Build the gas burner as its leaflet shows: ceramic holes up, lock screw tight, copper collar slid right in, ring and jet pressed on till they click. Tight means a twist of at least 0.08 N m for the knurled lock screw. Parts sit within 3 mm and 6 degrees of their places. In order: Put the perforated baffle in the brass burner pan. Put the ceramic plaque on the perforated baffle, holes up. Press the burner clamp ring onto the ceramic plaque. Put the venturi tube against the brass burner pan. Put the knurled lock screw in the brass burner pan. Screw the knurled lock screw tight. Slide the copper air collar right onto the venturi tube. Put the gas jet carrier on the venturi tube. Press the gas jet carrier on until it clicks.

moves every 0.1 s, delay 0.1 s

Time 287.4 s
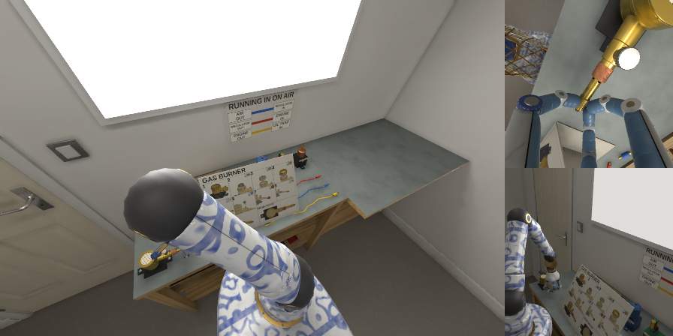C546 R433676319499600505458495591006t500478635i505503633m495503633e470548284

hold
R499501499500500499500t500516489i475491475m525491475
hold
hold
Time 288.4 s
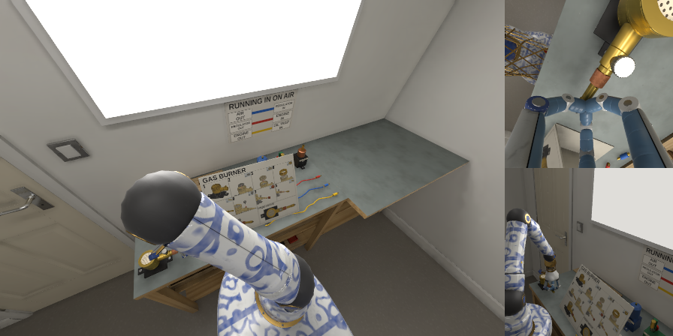C545 R432676319500600505458495591000t500488631i505498631m495498632e470549284

Rt500500499i494500496m506500496
Rt500497501i499502499m501502499
hold
Rt500499502i502503501m499503501
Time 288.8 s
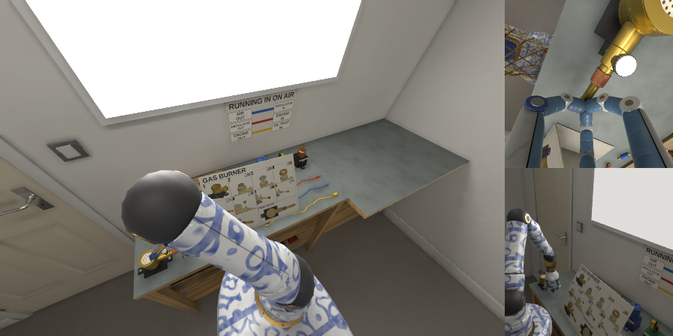C545 R432676319500600505458495591002t500486631i506499632m494499632e470549284

Rt500503502
hold
Rt500504500i499501500
Rt500505500i498500500m501500500
Rm502500500
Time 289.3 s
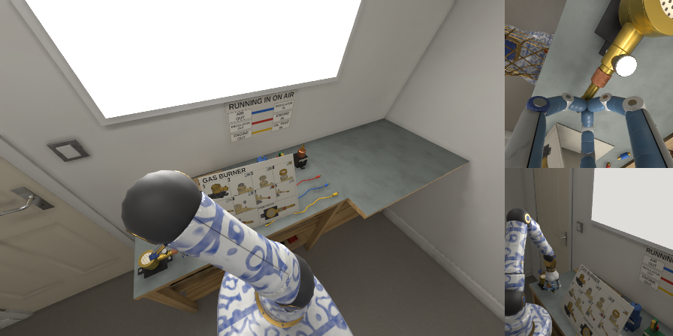C545 R432676318500600505458495591002t500489632i507502633m493502633e470549284

R499500500t500504500i498500500
R498500499t500505500m501501499
R498500499t500503498i495498496m505498496
R498500500t500510492i485491487m515491486
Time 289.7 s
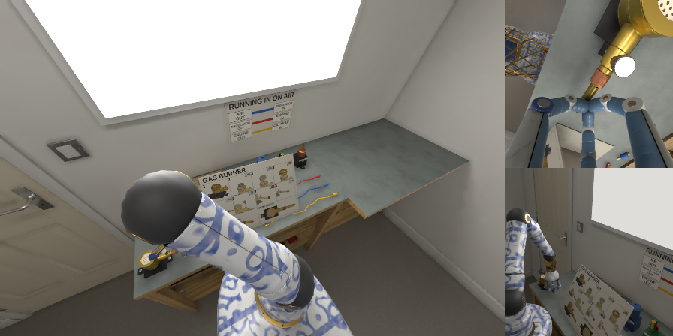C545 R432676318500600505458495591000t500492633i507504634m493504634e470549283

Rt500513489i482489482m519489482
Rt500508494i487493489m514492489
Rt500503498i493497495m507496495
R500498500t500500499i498499498m503499498
R500494500i498500498m502499498
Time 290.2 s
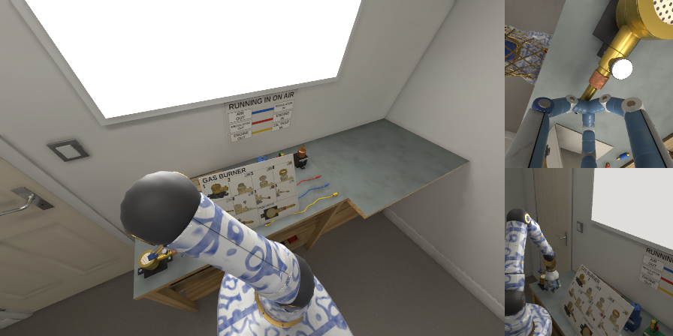C545 R431676318500600505458495591000t500493632i506503632m494503633e470549283

R502491501t500498499i500501498m500500498
R505488502t500491501i508505500m492505500
R505488502t500482501i516510500m483510500
R504490502t500481502i518511501m482511500
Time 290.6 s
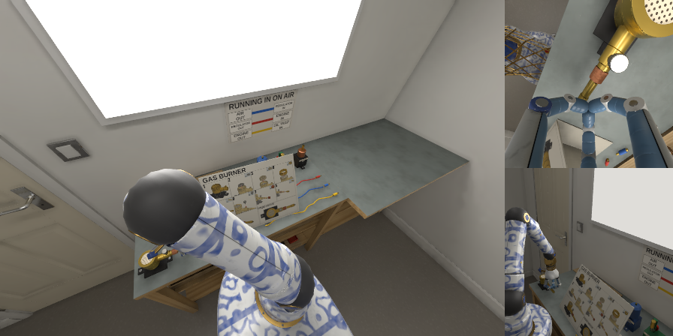C545 R432671319499600505458495591015t500483633i513507632m487507632e474546283

R503494502m487508500
Rt500495500
R501500500i502501500
hold
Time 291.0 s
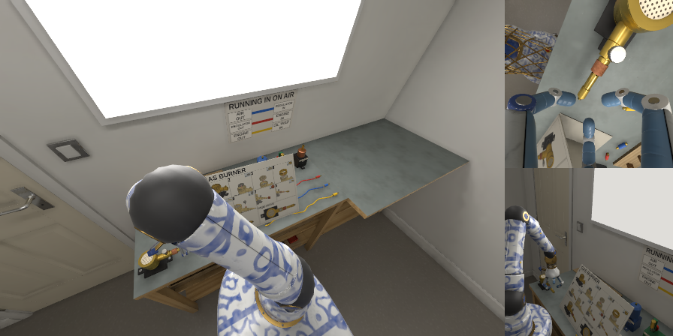C545 R433670319500600505458495591043t500471633i526515633m474515632e475545283

Rt500501499i499500500m501500500
hold
Rt500501500
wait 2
R500505500
R499511501500501501500
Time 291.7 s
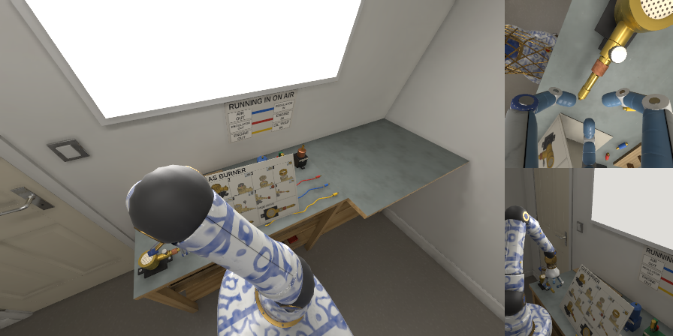C545 R433671319500600505458495591041t500472633i525515633m475515632e474546283

R499514502
R500514501499501501500
R500512500
R500509501
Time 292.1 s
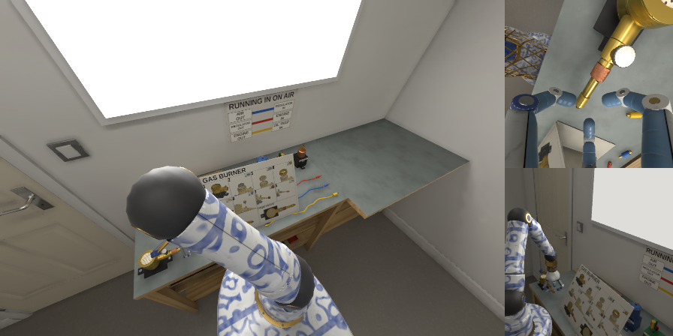C545 R433677320499600505459495591041t500472633i525515633m475515632e471548285

R500505500
hold
hold
hold
Rt500505500i496497500m504497500
